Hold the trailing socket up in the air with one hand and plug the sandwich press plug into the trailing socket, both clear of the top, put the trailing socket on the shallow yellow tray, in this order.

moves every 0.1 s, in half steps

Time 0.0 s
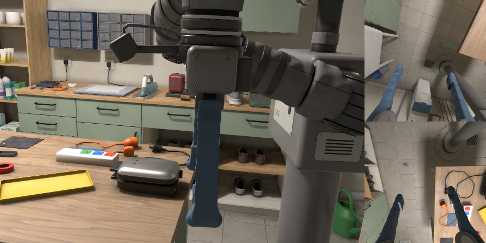C515 R510553607500600500498500400124e497512528 L506546342501600500502500600124e498502422

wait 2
R502500499499498498500
R503502498500498496500
R508504498500496493500
R513508495499494489500e498514497
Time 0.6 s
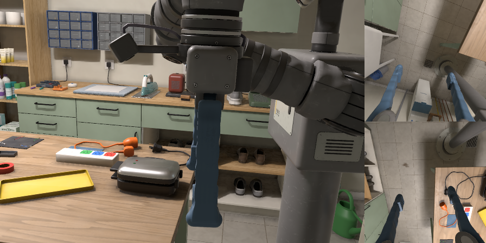C515 R511554607502600500499500400124e497512528 L506545342500600500502500600124e498502422

R517510493498490485500e496518498
R521510493496488481500e495522496
R525512491497486479500e496526493
R529512490495484475500e496528493
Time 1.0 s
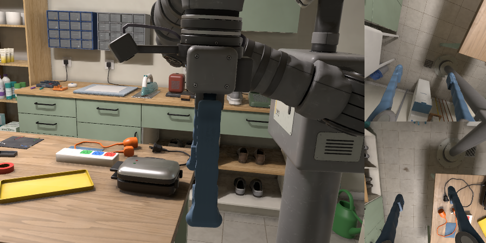C515 R514555606512599499505498400124e496515527 L506546342501600500502500600124e498502422

R534512487495482471500e495532491
R536510486493480467500e497536490
R540508486494478465500e496540489
R542506485492478461500e496544489
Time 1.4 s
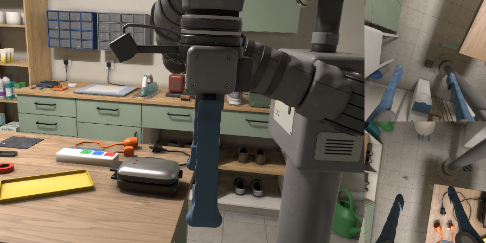C515 R520557603529596498516493402124e496521526 L506546342501600500502500600124e498502422

R546502483490476458500e498548488
R547498482485476453500e499552489
R549494481483474450500e500554488
R547488482481474446500e502558487
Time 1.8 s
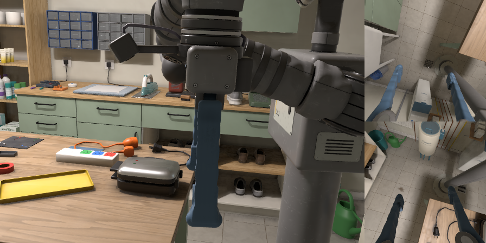C515 R528557601553585497527481406124e495529523 L506546342501600500502500600124e498502422

R547482482480474445500e504562484
R544474480476474442500e506566483
R539468480473476437500e509568483
R534460478471478434500e511572482
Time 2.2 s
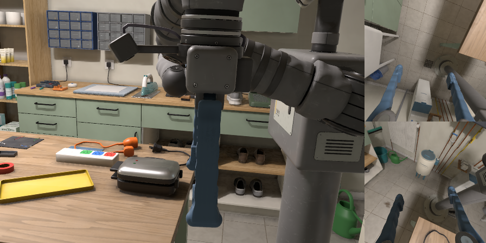C515 R535553597578563498531459414124e496540521 L506546342501600500502500600124e498502422

R527454478470482432500e515574482
R517450474471486429500e519576480
R506446471472490426500e520576479
R496442468475494424500e525574479
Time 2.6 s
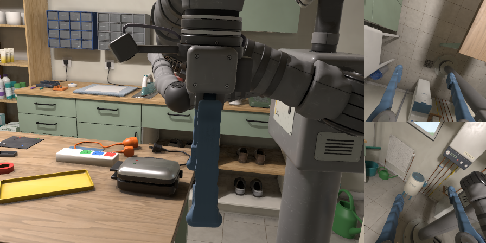C515 R539545593596527499517436425124e499552517 L506546342501600500502500600124e498502422

R487440466481500423500e526572481
R478440462491506424500e527568482
R471442457506510425500e527562482
R467442454523508427500e525554483
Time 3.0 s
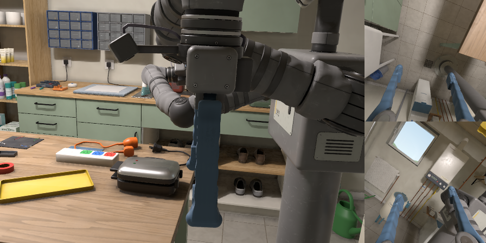C515 R536535587599484497486430430124e503563514 L506546342501600500502500600124e498502422

R466444453543504427500e523542484
R468450456558496432500e516530488
R474456462566488439500e509518492
R481464467568482445500e506508494
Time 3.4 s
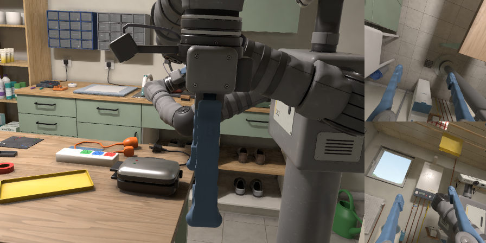C515 R531526580585450487465463414124e507569511 L506546342501600500502500600124e498502422

R484466472566476451500e502502496
R486470476564470452500e500496496
R485472478562466451500e498494497
R485474481559462450500e498494497
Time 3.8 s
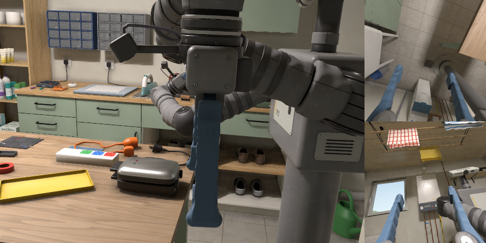C515 R528521575571434477476508403124e507569510 L506546342500600500502500600124e498502422

R481476483555458448500e498494497
R479478487552454445500e498492497
R477478488548450443500e497492495
R473480490544446440500e497492495
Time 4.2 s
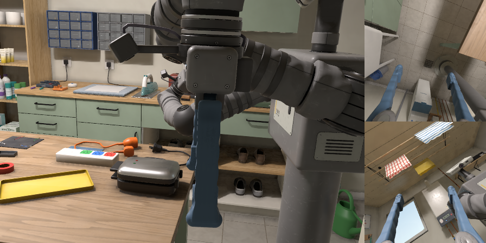C515 R525517572555422471508540409124e506568510 L506546342500600500502500600124e498502422

R470482492540440438500e497492495
R468486496535436436500e497492495
R465490499529432435500e497492495
R462492501524430433500e498490497
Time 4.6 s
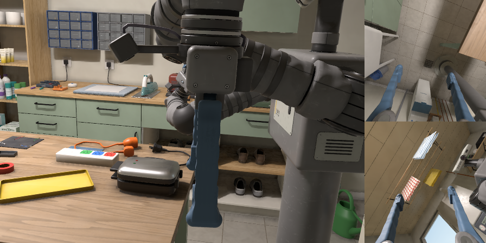C515 R520515571535412469554546430124e506566509 L506546342500600500502500600124e498502422

R459496505518426435500e497490495
R457500506512422433500e498492497
R457504509505418433500e498494497
R455506514501418433500e498494501
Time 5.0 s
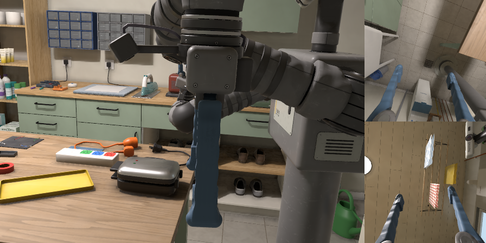C515 R513514572512405472592522467124e505565508 L506546342500600500502500600124e498502422

R456510520495416431500e498498508
R460514530492420429500
R471510546498438428500
R491498556519474436500
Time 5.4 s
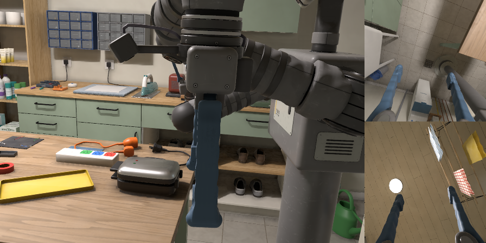C515 R506516577485405474598482511124e505566512 L506546341500600500502500600124e498502422

R510482554544512456500
R521472536567540476500
R522470515582550490500
R514474497591548498500
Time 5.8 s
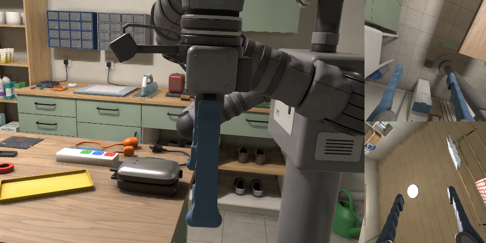C515 R508512584462422450592462488124e510580538 L506546341500600500502500600124e498502422

R506484483595540501500
R496496472597530500500e590544661
R488512463597522497500e598530656
R483528459598512495500e604516650
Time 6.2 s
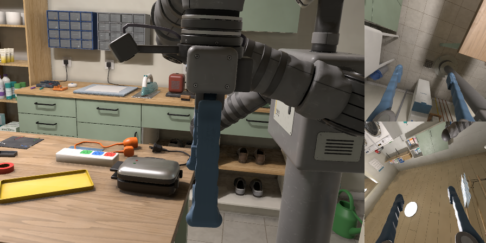C515 R508511580449459425586480453124e524589566 L506546342500600500502500600124e498502422

R479544455597502493500
R476560454597494493500
R472576451596484494500
R470588448595472496500
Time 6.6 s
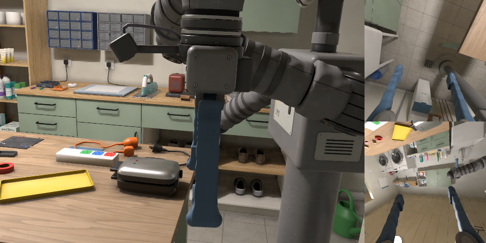C515 R504519572450508414586505450124e543588590 L506545342500600500502500600124e498502422

R468596444589462502500
R467596443582454511500e554436578
R465592444571446519500
R465588446561442525500
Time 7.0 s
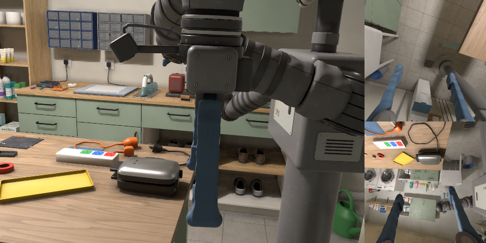C515 R499535563470549418594527481124e554577605 L506546342501600500502500600124e498502422

R468586449553438528500
R472588456546436529500
R479592464541436527500
R487596473535436526500
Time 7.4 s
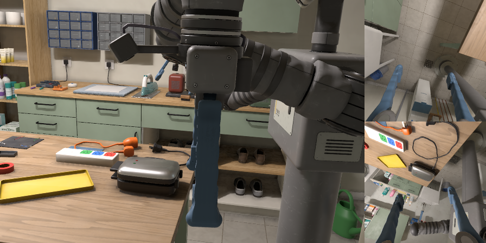C515 R494550555490569428588540526124e555568611 L506546342501600500502500600124e498502422

R494600481532436523500
R501602490527436519500
R506600499525438516500e503458517
R509594504521442513500e505458518
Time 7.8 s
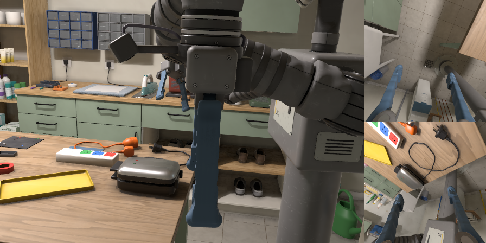C515 R494567553506580441566541563124e556561614 L506546342501600500502500600124e498502422

R508586507518448511500e502458515
R507574508517454509500e498460513
R500562507515462510500e493460508
R494548506516468512500e490460506
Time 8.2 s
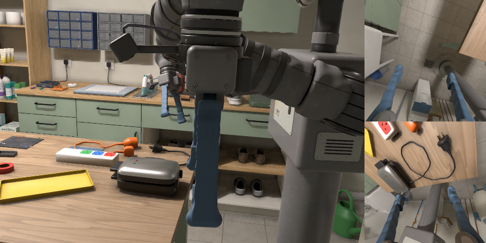C515 R495581554517586453543537583124e555554616 L506546342501600500502500600124e498502422

R489536504516474512500e486462503
R483528503516478512500e483460503
R479522503516482512500e482460501
R478516506516484512500e482460501
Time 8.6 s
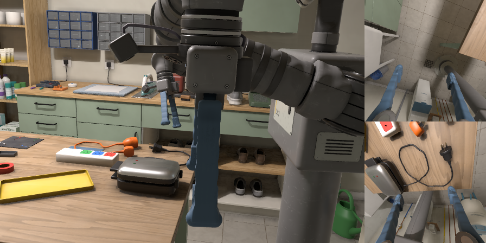C515 R492586554518591463528531591124e552547617 L506546342501600500502500600124e498502422

R479514507514484513500e485460502
R480512509514486513500e488462500
R481512511513488511500e491462500
R483510514515488510500e491462500
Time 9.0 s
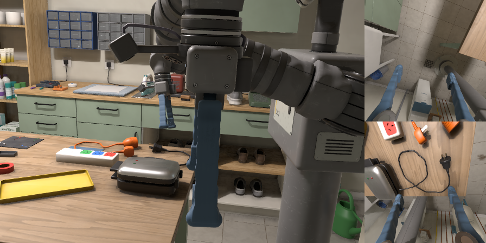C515 R489589556514595472518525595124e550541617 L506546342501600500502500600124e498502422

R482510517515490510500e494462501
R484508521512490509500e496464500
R485508522512490509500e498466501
R488508523511492507500e501468502
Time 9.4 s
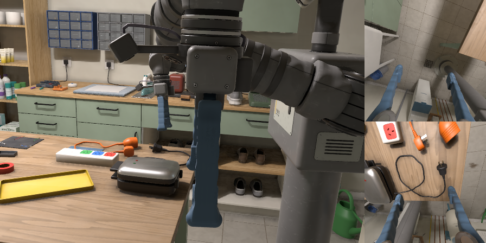C515 R486590559511597481511518598124e549535617 L506546342501600500502500600124e498502422

R488506523511492507500e501470502
R488506523511494507500e501470502
R491506524511494507500e503472501
R491506524510494506500e503474501
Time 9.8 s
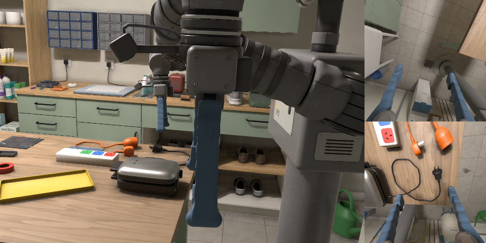C515 R484591563507599487506512599124e549530617 L506546342501600500502500600124e498502422

R492504523510494506500e505476501
R492504523507494505500e505478501
R494502522507494505500e505478501
R495502524507496505500e505480501
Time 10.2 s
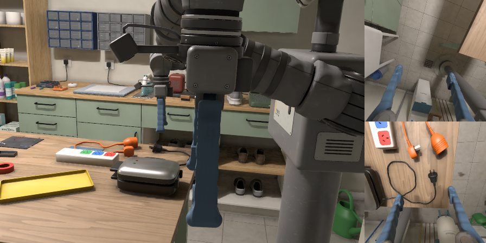C515 R483592566505600492502508600124e550526617 L506546342500600500502500600124e498502422

R496502521507496505500e505482501
R496504521506498503500e505484501
R497502518506498503500e504484500
R496502516505498501500e504486500
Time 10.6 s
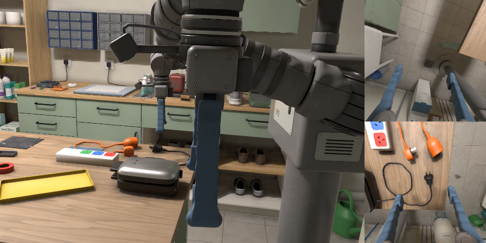C515 R482593570503600496501504600124e551523617 L506546342500600500502500600124e498502422

R497502515504498502500e504488500
R499502514504498502500e505490501
R500500512504498502500e505490501
R499500510
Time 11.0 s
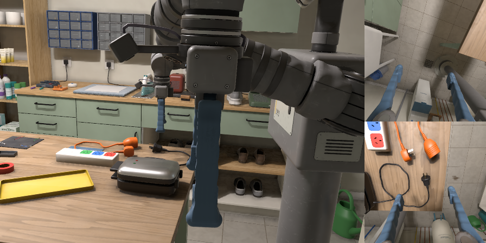C515 R482593572501600498499502600124e551521618 L506546342500600500502500600124e498502422

R498500508503498501500
R500502507
hold
hold
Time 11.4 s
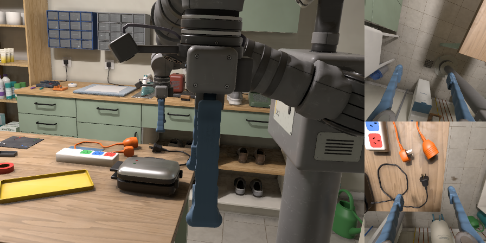C515 R482593574501600500499500600124e552521618 L506546342500600500502500600124e498502422

hold
R500512500501500502460
R500528500501500502460
R501552502500500500460
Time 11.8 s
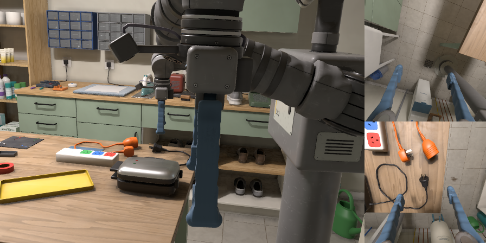C515 R482596574501600500498500600110e552521618 L506546342500600500502500600124e498502422

R501572502500500500460
R501584502500500500460e489520497
R500586500500500500474
R500580500
